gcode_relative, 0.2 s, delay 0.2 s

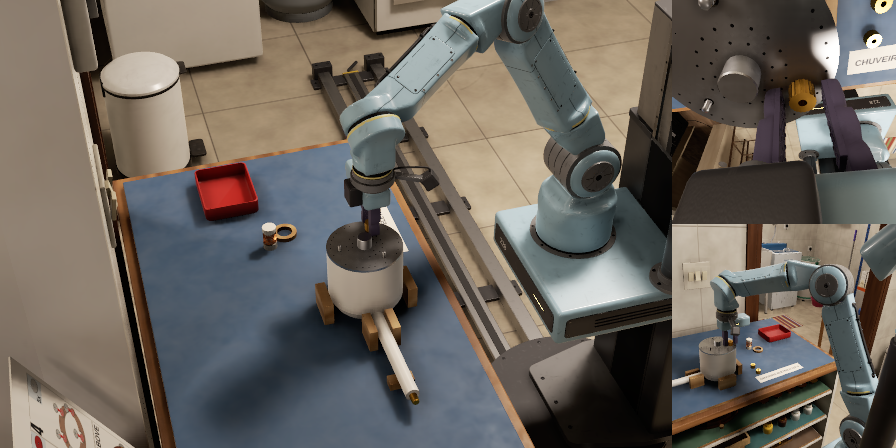R 524 192 1036, 0 0 -100, 5 -100 0, 26. Camera 911 1550 2172, -18 -76 -62, -97 26 -3

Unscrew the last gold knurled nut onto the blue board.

G91 G1 X4.1 Y-3.5 Z0.1 A0.0 B0.0 C-23.1 S26.0
